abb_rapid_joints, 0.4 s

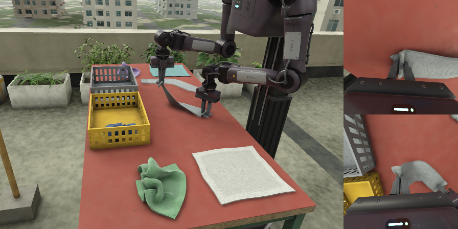R joints -4 0 -8 107 -1 -103 101, 421 -174 937, 0 0 -100, -100 5 0, 3. L joints -8 12 -61 97 14 -82 88, 225 -32 814, 1 0 -100, 64 -77 0, 17. Torso joints 885. Base. Camera 723 1012 1391, -26 -85 -47, -96 27 5
T_ROB_R: MoveAbsJ [-4.3,0.2,-7.8,107.2,-0.9,-102.9,101.3], vmax, fine, tool0;
T_ROB_R: g_MoveTo 3.1;
T_ROB_L: MoveAbsJ [-8.0,11.6,-60.6,96.5,13.6,-82.2,87.9], vmax, fine, tool0;
T_ROB_L: g_MoveTo 17.0;
Set_torso [885.3];
Set_base [0.0,0.0,0.0];

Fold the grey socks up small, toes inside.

T_ROB_R: MoveAbsJ [-4.3,0.2,-7.7,107.2,-0.9,-102.9,101.2], vmax, fine, tool0;
T_ROB_R: g_MoveTo 0.0;
T_ROB_L: MoveAbsJ [-7.8,10.4,-59.8,95.1,13.1,-82.1,87.4], vmax, fine, tool0;
T_ROB_L: g_MoveTo 7.5;
Set_base [0.0,0.1,0.0];
